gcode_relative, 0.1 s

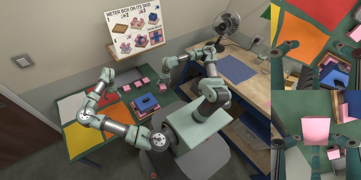R 448 -154 135, 3 3 -100, 75 66 4, 37, tips 0 -38 147, 33 20 146, -3 2 145. L 508 265 179, 0 0 -100, 86 -51 0, 89, tips 0 53 146, 46 -26 147, -45 -26 147. Base. Camera -45 387 993, 51 -29 -81, -50 -87 0

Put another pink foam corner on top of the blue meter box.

T1 G91 G1 X-6.7 Y3.1 Z1.7 A-0.1 B0.2 C2.9 S22.8
T2 G91 G1 X0.0 Y0.0 Z0.0 A0.0 B0.0 C0.0 S89.7
